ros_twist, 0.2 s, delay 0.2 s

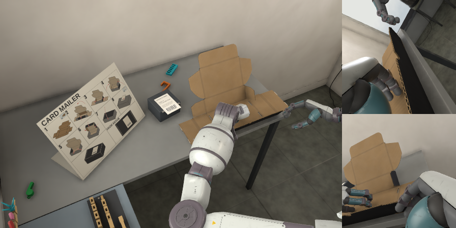R 660 -106 63, 15 83 -54, 99 -16 3, 51, tips 21 22 153, 30 94 155, 6 94 154. L 804 115 24, 51 -1 -86, -9 99 -6, 67, tips 19 -14 153, 29 -101 154, 5 -101 154. Base. Camera 90 745 1081, 61 -27 -75, -41 -91 0

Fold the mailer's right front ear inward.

right_twist: {linear: {x: 0.143, y: 0.022, z: -0.029}, angular: {x: 0.07, y: 0.08, z: 0.26}}
right_gripper: {position: 0.052}
right_thumb: {thumb_x: 0.000, thumb_y: 0.000, thumb_z: 0.000}
right_index: {index_x: 0.000, index_y: 0.000, index_z: 0.000}
right_middle: {middle_x: 0.000, middle_y: 0.000, middle_z: 0.000}
left_twist: {linear: {x: 0.000, y: 0.000, z: 0.000}, angular: {x: 0.00, y: 0.00, z: 0.00}}
left_gripper: {position: 0.065}
left_thumb: {thumb_x: 0.000, thumb_y: 0.000, thumb_z: 0.000}
left_index: {index_x: 0.000, index_y: 0.000, index_z: 0.000}
left_middle: {middle_x: 0.000, middle_y: 0.000, middle_z: 0.000}
cmd_vel: {linear: {x: 0.000, y: 0.000}, angular: {z: 0.00}}
